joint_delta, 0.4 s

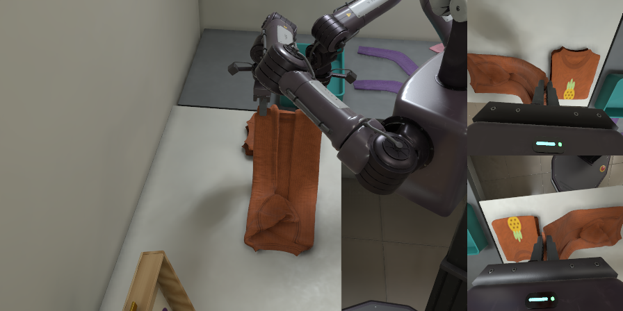R joints 117 27 -116 110 -71 17 138, 445 -102 217, 1 -2 -100, -53 85 -3, 6. L joints 109 -3 -118 61 -71 30 7, 572 -21 218, 1 -3 -100, 53 -85 3, 4. Torso joints 768. Base. Camera -263 1060 1245, 50 -56 -66, -76 -65 -1

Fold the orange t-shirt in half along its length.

R510496499501496508502498 L505503503504498499501496 B500500500
